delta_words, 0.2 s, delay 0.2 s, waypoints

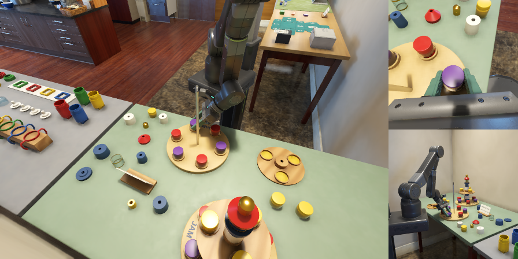R -13 578 601, -68 73 2, 2 0 100, 40. Base. Camera 626, -2 72 70, 100 3 0

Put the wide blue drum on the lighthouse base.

R up 1 tipaway 0 open 11 B500500500
